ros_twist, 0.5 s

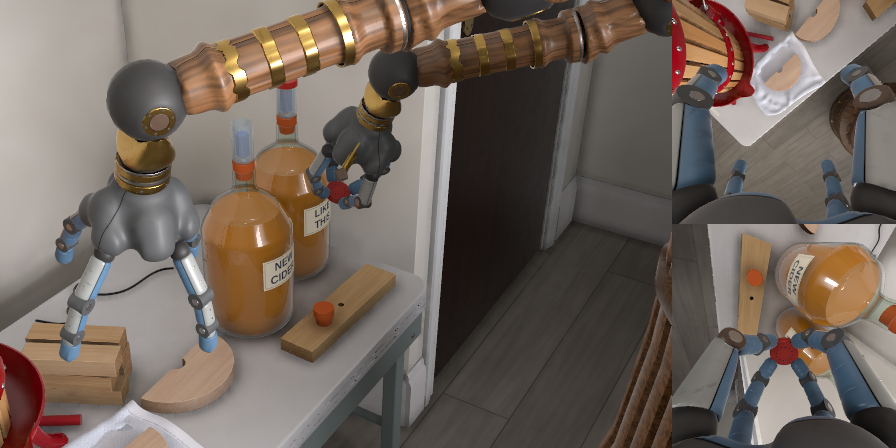R 367 -583 281, 27 -35 -90, 31 -85 42, 37, tips 0 -27 178, 28 0 178, 0 30 179, -29 0 178. L 645 -92 417, 17 -17 -97, -55 -84 5, 195, tips 0 110 179, 110 0 179, 0 -110 179, -110 0 179. Camera 456 842 1084, -5 -85 -52, -100 5 1

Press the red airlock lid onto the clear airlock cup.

right_twist: {linear: {x: 0.095, y: 0.027, z: 0.210}, angular: {x: 0.06, y: 0.12, z: 0.11}}
right_gripper: {position: 0.022}
right_thumb: {thumb_x: 0.000, thumb_y: 0.000, thumb_z: 0.000}
right_index: {index_x: 0.000, index_y: 0.000, index_z: 0.000}
right_middle: {middle_x: 0.000, middle_y: 0.000, middle_z: 0.000}
right_ring: {ring_x: 0.000, ring_y: 0.000, ring_z: 0.000}
left_twist: {linear: {x: 0.000, y: 0.000, z: 0.000}, angular: {x: 0.00, y: 0.00, z: 0.00}}
left_gripper: {position: 0.195}
left_thumb: {thumb_x: 0.000, thumb_y: 0.000, thumb_z: 0.000}
left_index: {index_x: 0.000, index_y: 0.000, index_z: 0.000}
left_middle: {middle_x: 0.000, middle_y: 0.000, middle_z: 0.000}
left_ring: {ring_x: 0.000, ring_y: 0.000, ring_z: 0.000}
